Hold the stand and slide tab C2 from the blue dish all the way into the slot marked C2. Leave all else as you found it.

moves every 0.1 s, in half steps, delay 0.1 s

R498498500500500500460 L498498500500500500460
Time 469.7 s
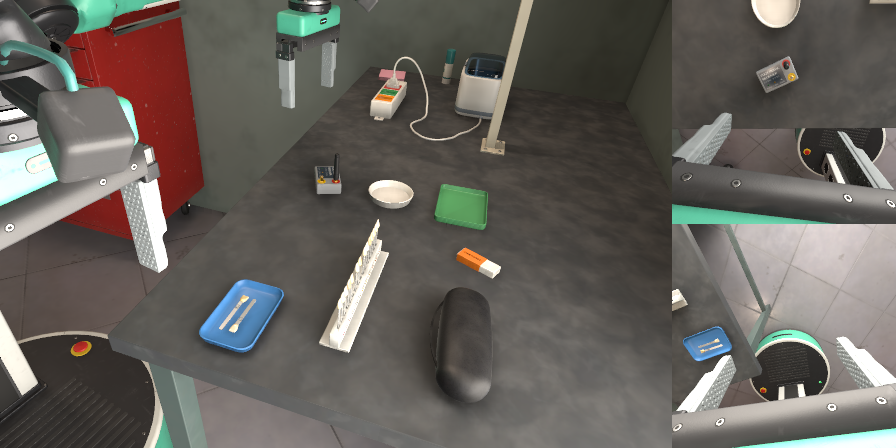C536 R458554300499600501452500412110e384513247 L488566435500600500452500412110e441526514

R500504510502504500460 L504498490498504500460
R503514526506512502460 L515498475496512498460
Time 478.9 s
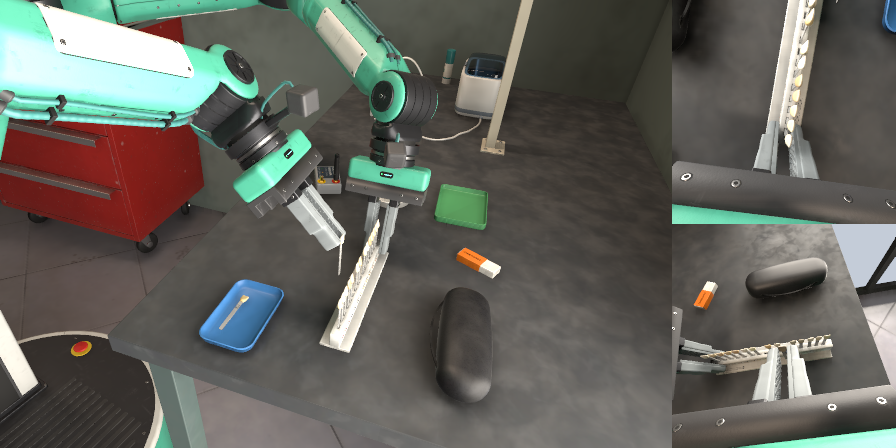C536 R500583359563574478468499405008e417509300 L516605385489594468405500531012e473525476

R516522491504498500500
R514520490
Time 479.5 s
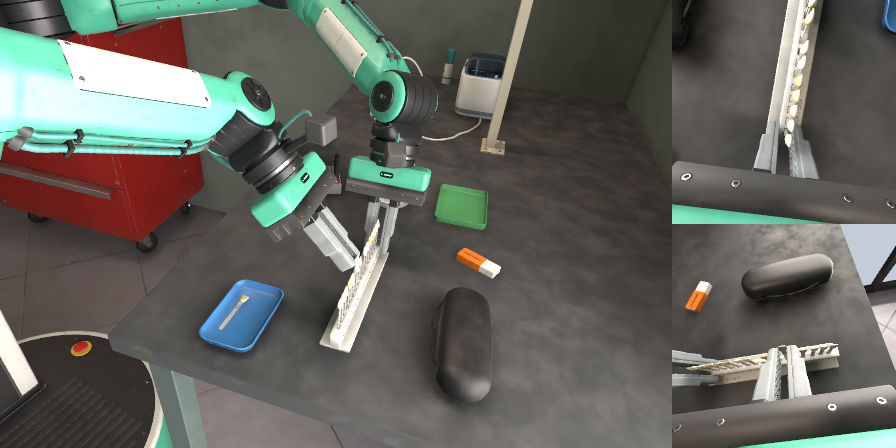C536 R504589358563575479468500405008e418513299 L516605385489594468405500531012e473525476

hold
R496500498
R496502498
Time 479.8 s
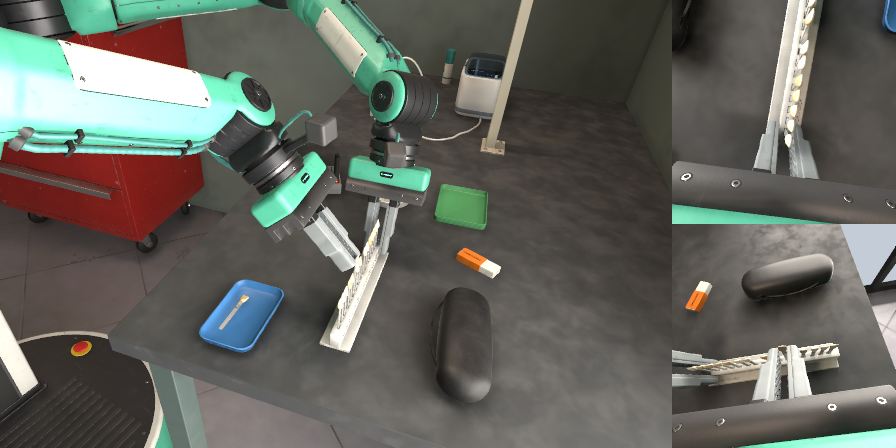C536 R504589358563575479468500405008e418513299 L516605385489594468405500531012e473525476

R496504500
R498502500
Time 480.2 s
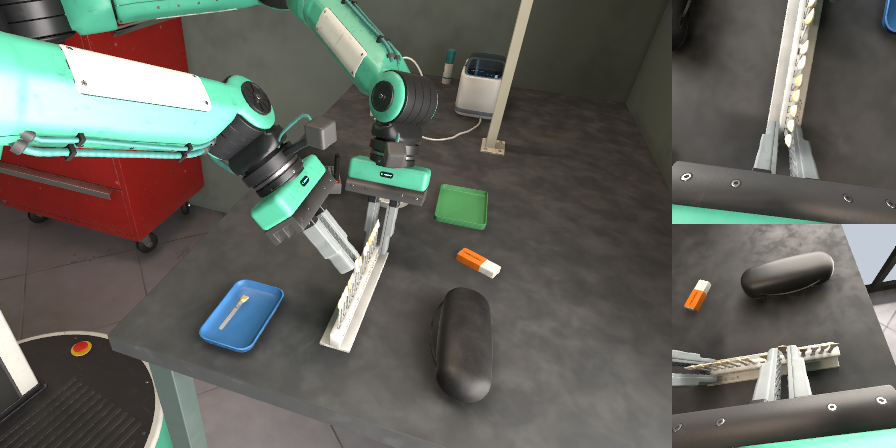C536 R504590358563575479468500405008e418514299 L516605385489594468405500531012e473525476

hold
R496500498
R496502498500498498500
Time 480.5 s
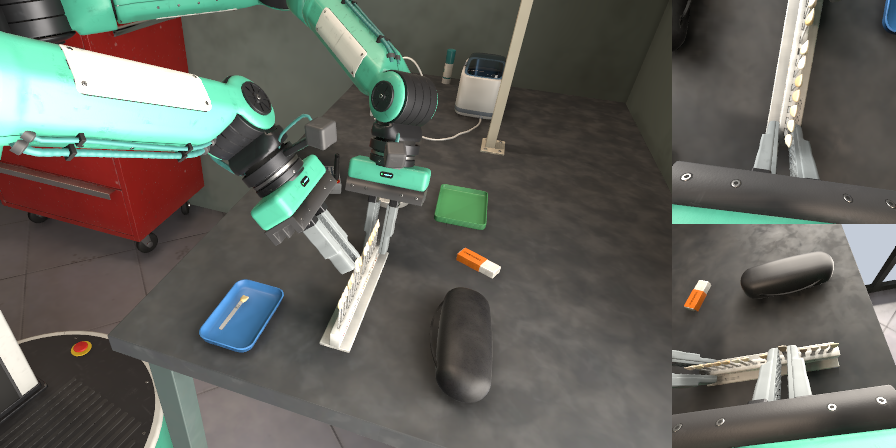C536 R504590358563575479468500405008e418514299 L516605385489594468405500531012e473525476

R498504500
R498504500
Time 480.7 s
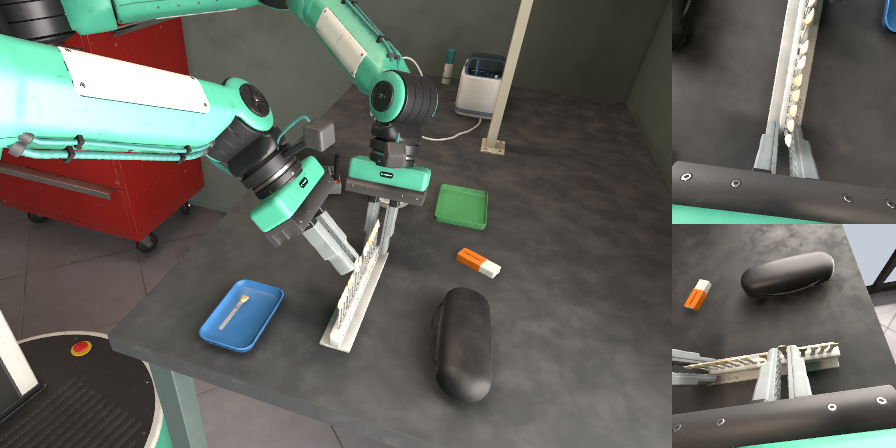C536 R504591358564574480469501405008e418514299 L516605385489594468405500531012e473525476

R498504498
R498504498
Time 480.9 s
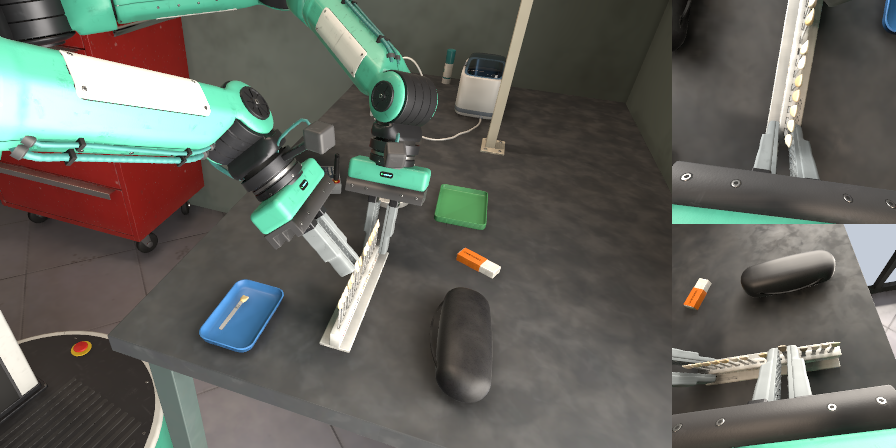C536 R504591358564574480469501405008e418515299 L516605385489594468405500531012e473525476

hold
hold
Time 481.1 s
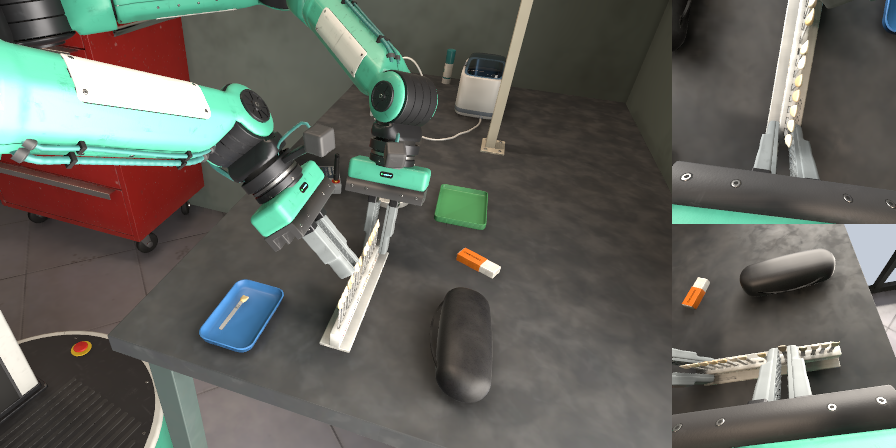C536 R504592358564574480469501405008e418515299 L516605385489594468405500531012e473525476

hold
R498498500500500500509
hold
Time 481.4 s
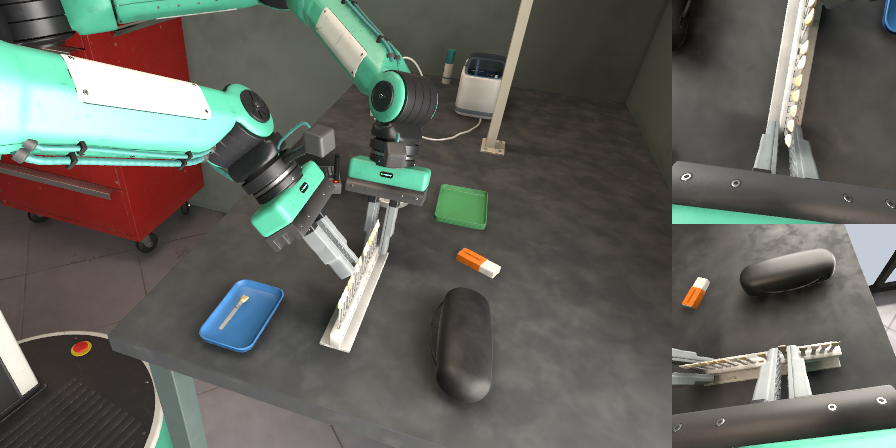C536 R504592358564574480469501405008e418515299 L516605385489594468405500531012e473525476

hold
hold
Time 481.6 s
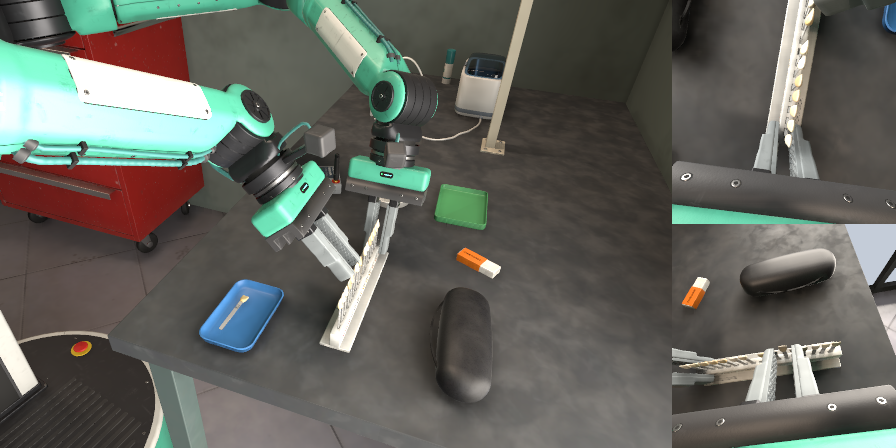C536 R504592358564574480469501405017e418515299 L516605385489594468405500531012e473525476

R496496498502500504500
R496492498504500510500
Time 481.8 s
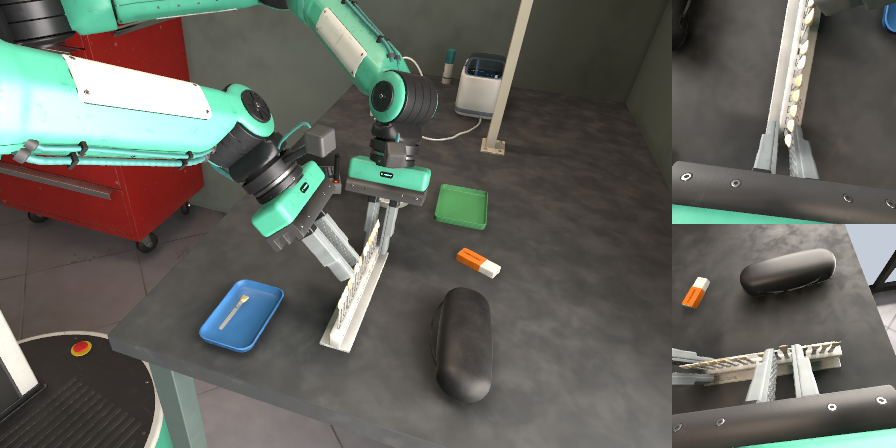C536 R504592358563575480469501405017e418515299 L516605385489594468405500531012e473525476

R496490500507502518500
R496488500507502526500
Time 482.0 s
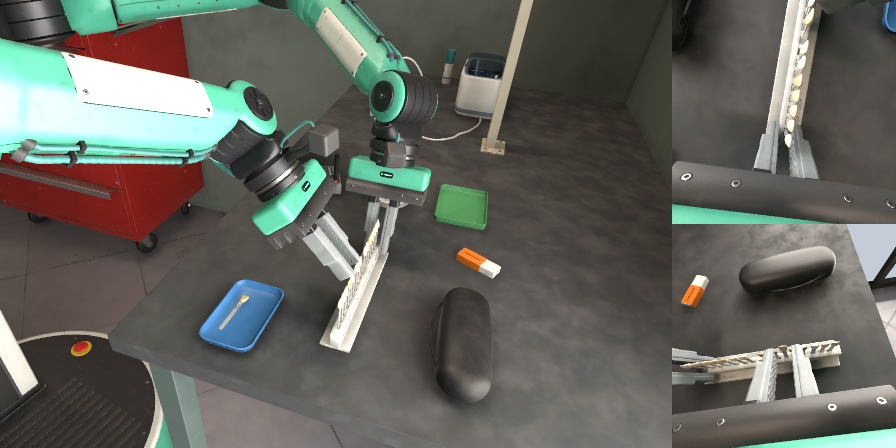C536 R504591358559578481469501405017e418515299 L516605385489594468405500531012e473525476

R496486500509500528500
R498488500509500530500
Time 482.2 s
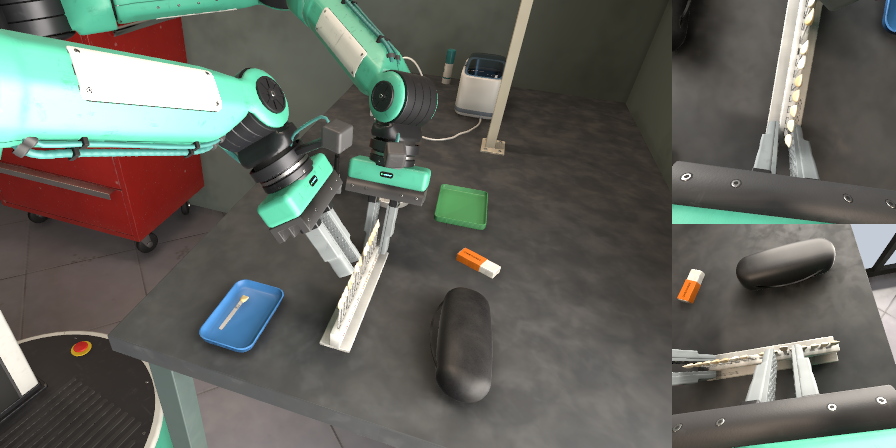C536 R504590358551585484469500405017e418516299 L516605385489594468405500531012e473525476

R500490498509500530500
R500492500511500530500
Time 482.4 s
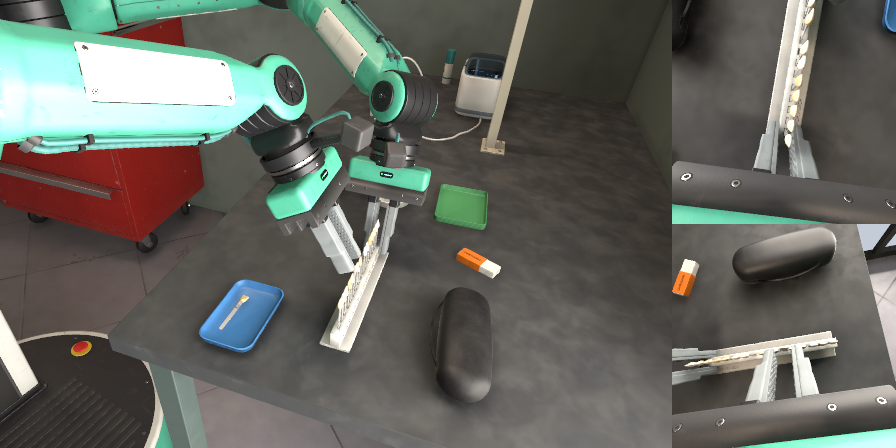C536 R504589358543589486469500405017e418517299 L516605385489594468405500531012e473525476

R500494498509500530500
R502494498509500530500
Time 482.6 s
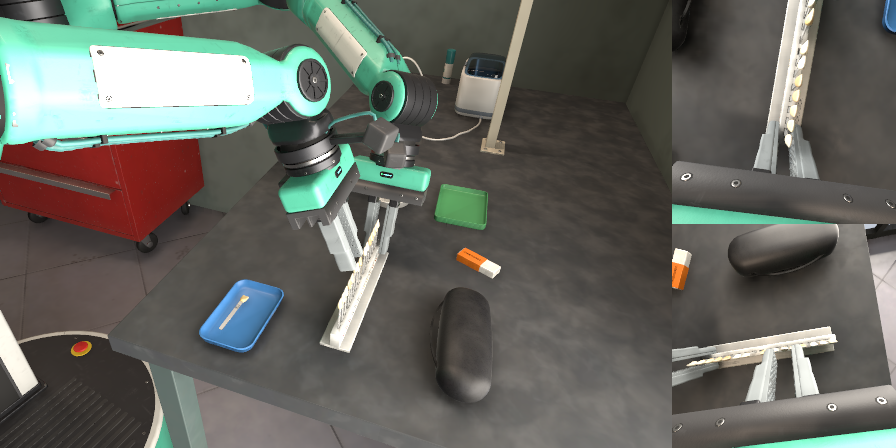C536 R505588358530595491469501405017e420520302 L516605385489594468405500531012e473525476

R502496498509502530500
R500496498509502530500
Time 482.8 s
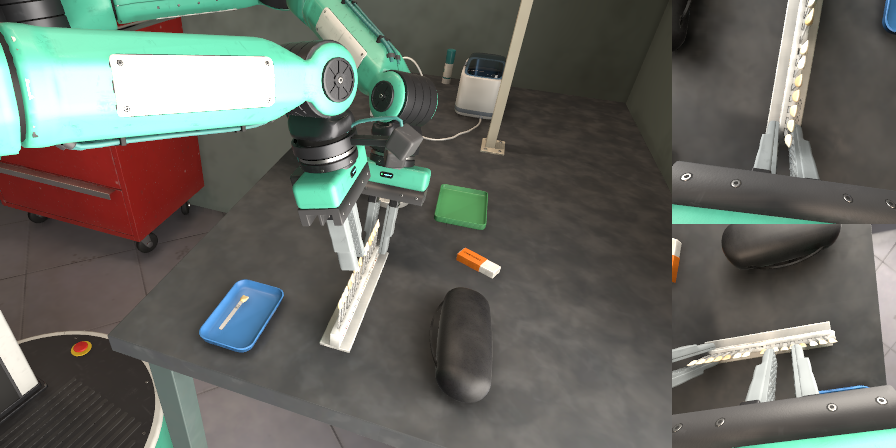C536 R505588358521597493469500405017e420522304 L516605385489594468405500531012e473525476

R498498498509500526500
R498496498507500518500
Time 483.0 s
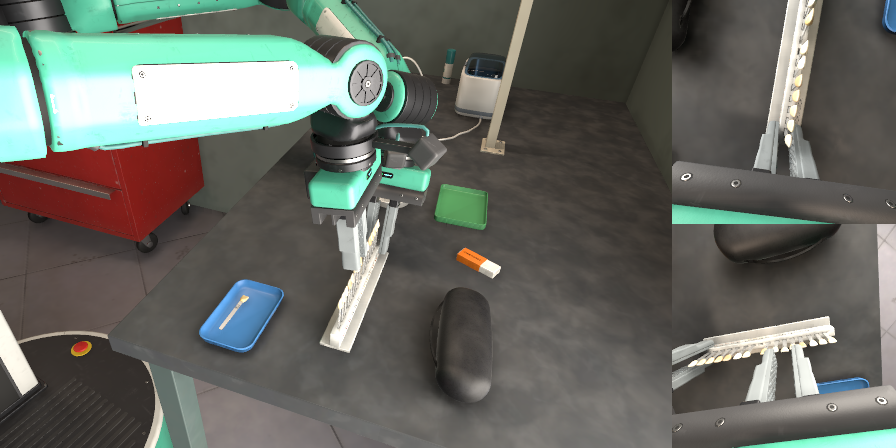C536 R505588357509600497468500405017e421524309 L516605385489594468405500531012e473525476

R498496500502500510500
R498498500500500504500
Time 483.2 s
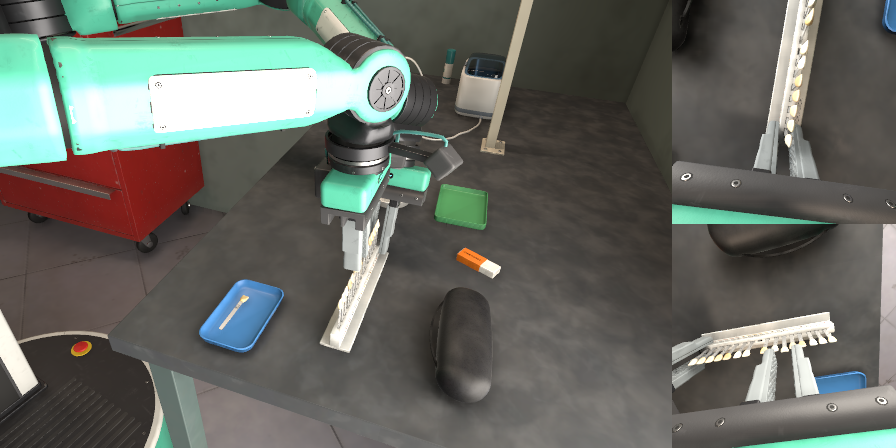C536 R506588357502600500469501405017e422526313 L516605385489594468405500531012e473525476

hold
hold
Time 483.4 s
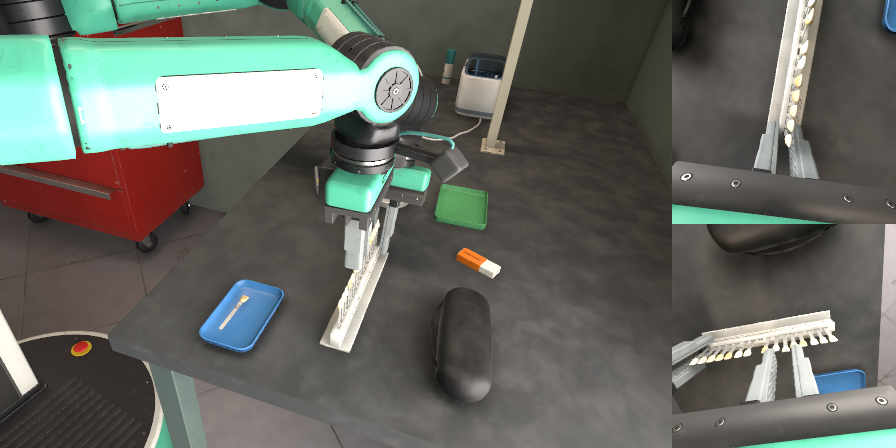C536 R506588357500600500469500405017e422527315 L516605385489594468405500531012e473525476

hold
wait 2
R494498498
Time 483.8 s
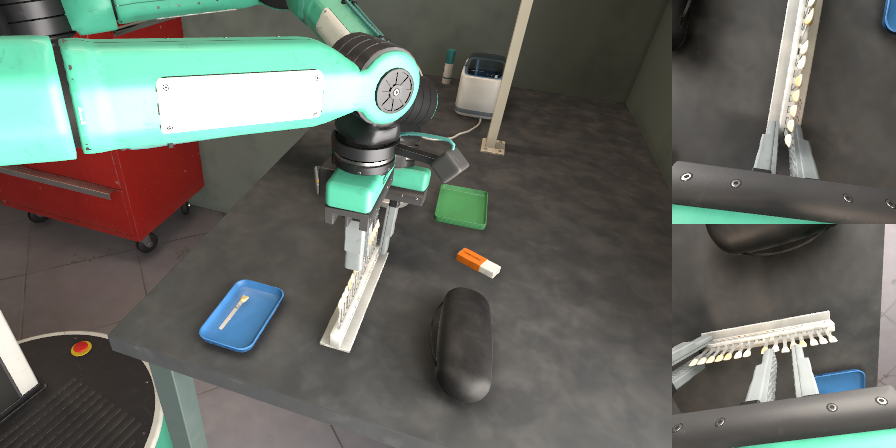C536 R506588357500600500469500405017e422527315 L516605385489594468405500531012e473525476

hold
hold
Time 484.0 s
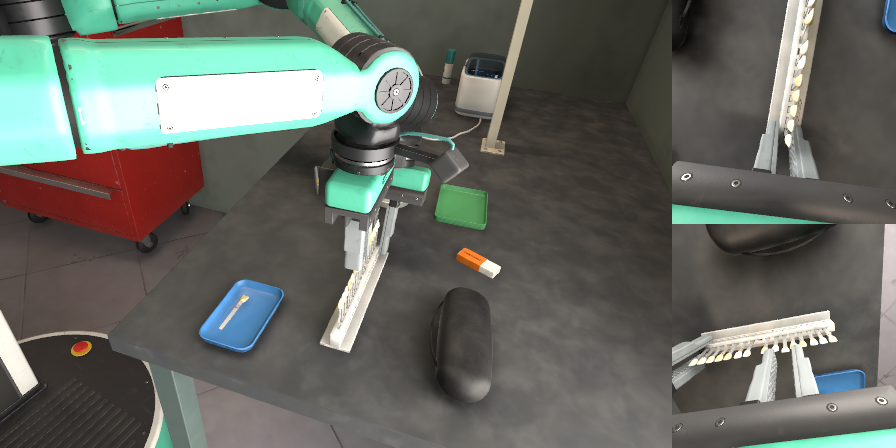C536 R506588357500600500469500405017e422527315 L516605385489594468405500531012e473525476

hold
R496496500500500500483
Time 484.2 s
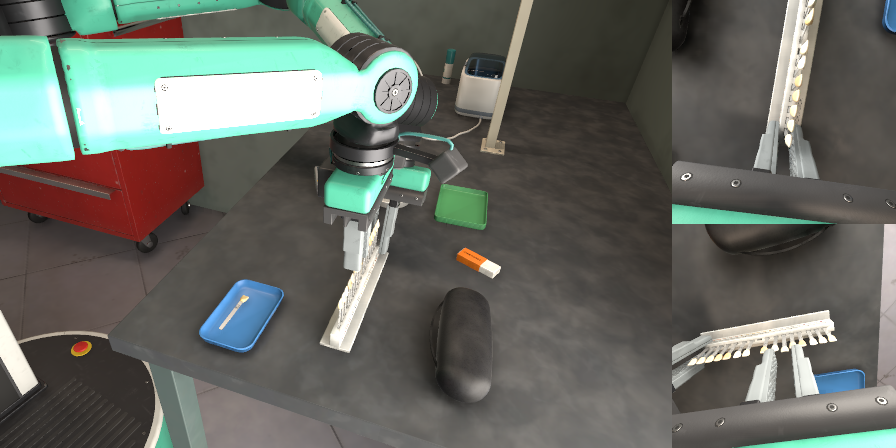C536 R506588357500600500469500405017e422527315 L516605385489594468405500531012e473525476

hold
hold
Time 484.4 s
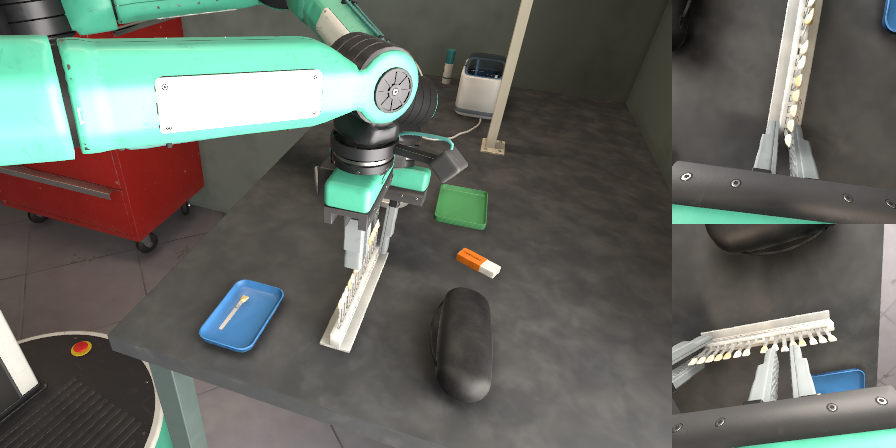C536 R506588358500600500469500405002e422527315 L516605385489594468405500531012e473525476

R496498498
R496500498
R496502496
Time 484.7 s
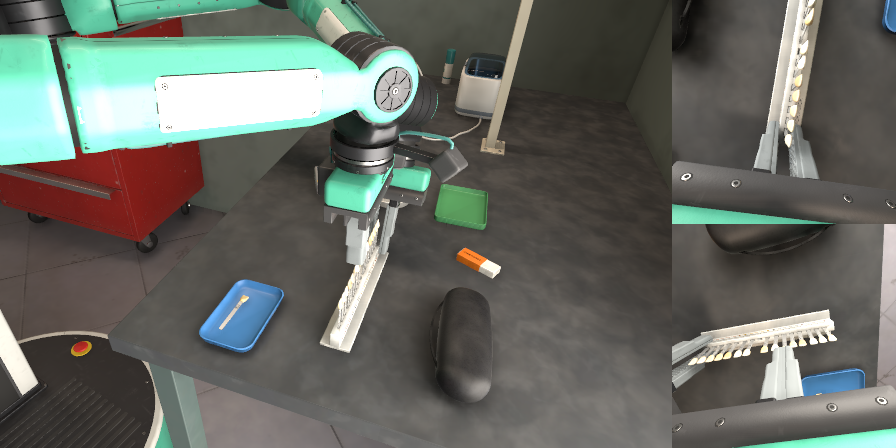C536 R505588357500600500469500405000e422527315 L516605385489594468405500531012e473525476

R496504496
R496506498
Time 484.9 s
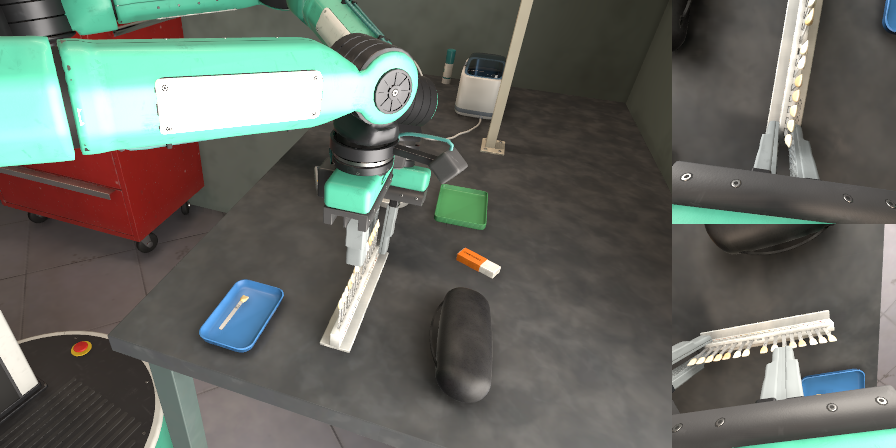C536 R505588357500600500469500405000e422527315 L516605385489594468405500531012e473525476

R496506500
R496506502
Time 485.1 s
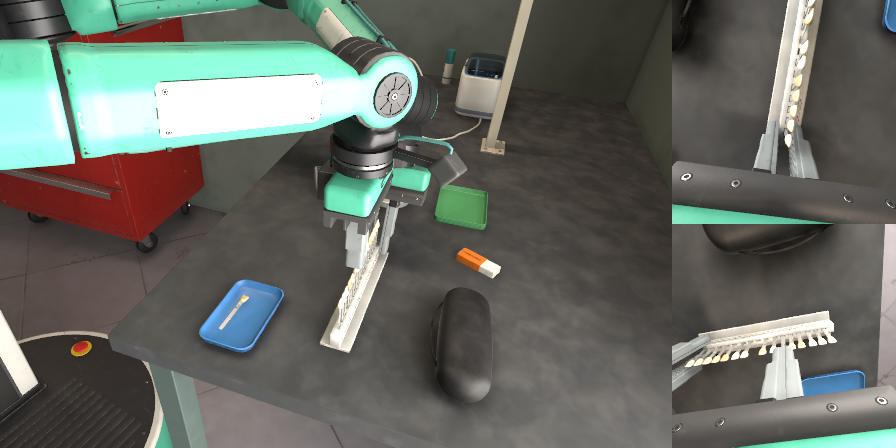C536 R505589357500600500469500405000e422528315 L516605385489594468405500531012e473525476

R496506500
R496506500
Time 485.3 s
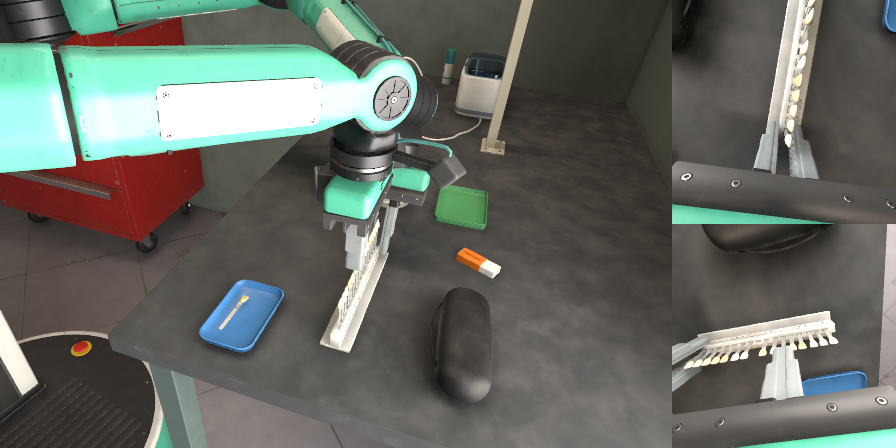C536 R505590357500600500469500405000e422528315 L516605385489594468405500531012e473525476

R496506500
R496506500
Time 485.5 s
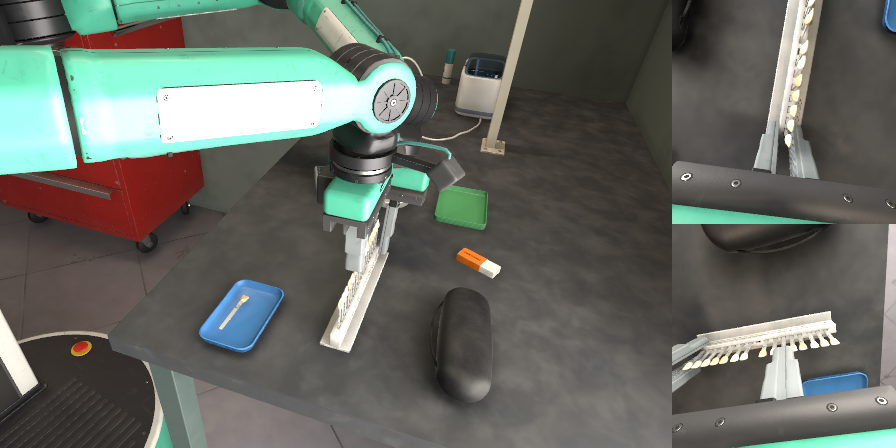C536 R505590357500600500469500405000e422528315 L516605385489594468405500531012e473525476

R498506498
hold
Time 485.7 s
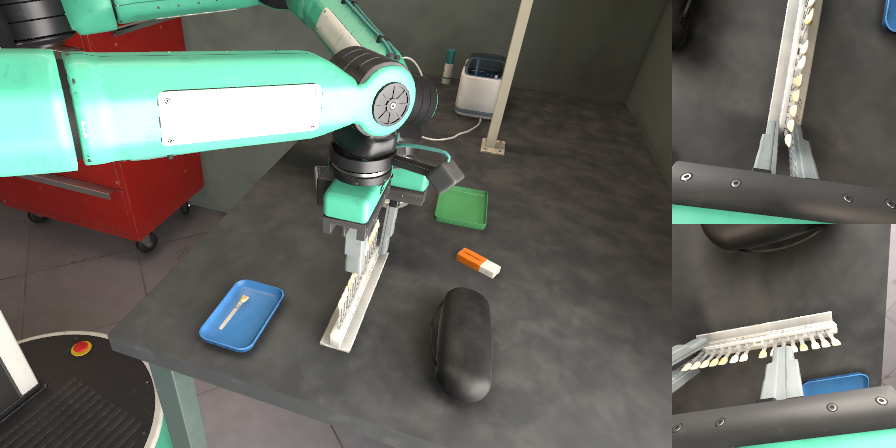C536 R505591358500600500469500405000e422529315 L516605385489594468405500531012e473525476

hold
hold
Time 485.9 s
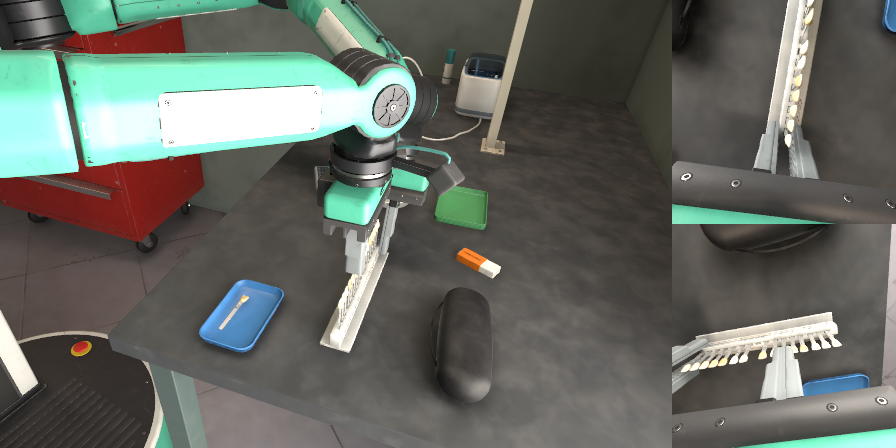C536 R505591357500600500469500405000e422529315 L516605385489594468405500531012e473525476

R496484500 L496496498500500500538
R496468500
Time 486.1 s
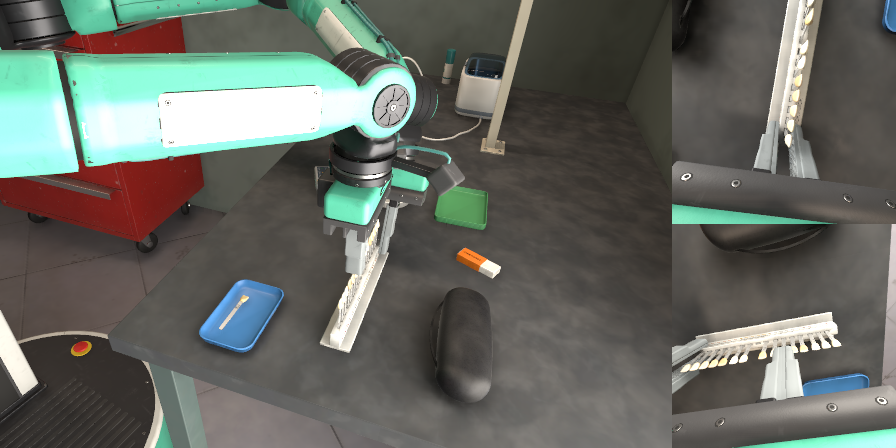C536 R505590358500600500469500405000e422528315 L516605385489594468405500531015e473525476

R496470498 L498496500
hold
